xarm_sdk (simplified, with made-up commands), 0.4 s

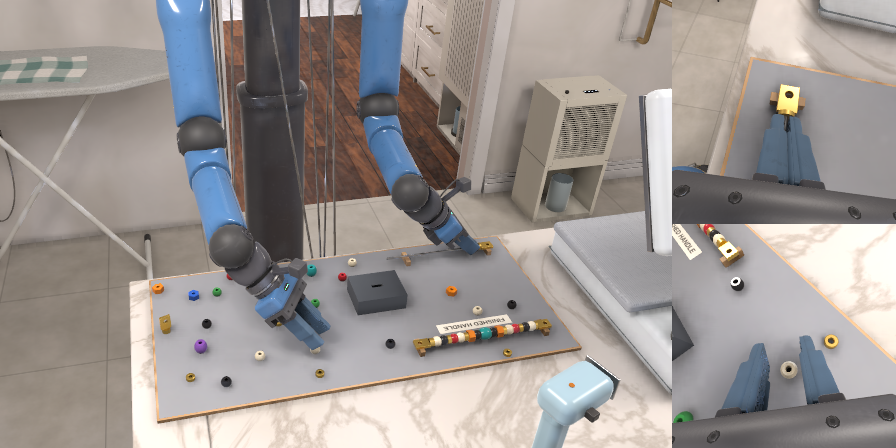R 627 -55 54, 35 61 -71, 87 -50 0, 32. L 403 344 27, 0 71 -71, 100 0 0, 4. Base. Camera 1511 -282 921, -79 23 -57, 25 97 3
right.set_servo_cartesian([627.4, -55.3, 54.1, 179.9, -44.9, 60.1])
right.set_gripper_position(287)
left.set_servo_cartesian([403.5, 344.1, 27.5, -179.8, -44.9, 90.1])
left.set_gripper_position(34)
base.move(0.0, 0.0, 0.0)

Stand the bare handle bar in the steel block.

left.set_servo_cartesian([403.9, 343.7, 47.2, -180.6, -44.8, 90.8])
left.set_gripper_position(2)
base.move(0.0, -0.2, 0.0)
